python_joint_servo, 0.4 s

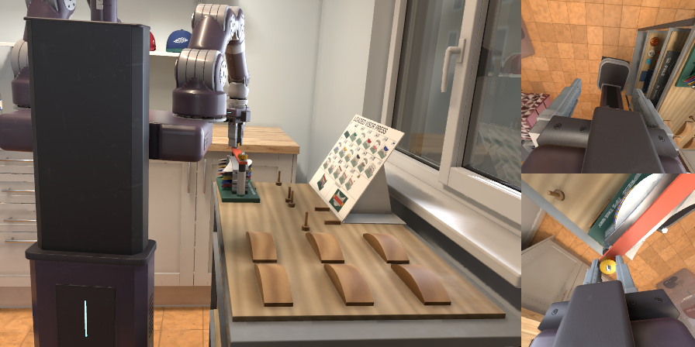R joints 8 42 30 61 0 47 111, 549 -255 161, 0 0 -100, -88 48 0, 29. L joints -10 18 3 120 0 40 10, 393 131 289, 0 0 -100, 0 -100 0, 94. Torso joints 849. Base. Camera -1091 -337 455, 97 -1 -24, 1 -100 6
right.servo_j([0.136, 0.737, 0.523, 1.062, 0.005, 0.813, 1.935])
right.gripper.move(0.029)
left.servo_j([-0.174, 0.311, 0.045, 2.094, -0.001, 0.692, 0.175])
left.gripper.move(0.094)
torso.move(0.849)
base.move(0.000, 0.000, 0.000)

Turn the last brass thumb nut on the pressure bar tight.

right.servo_j([0.133, 0.732, 0.527, 1.067, -0.001, 0.802, 2.073])
right.gripper.move(0.000)
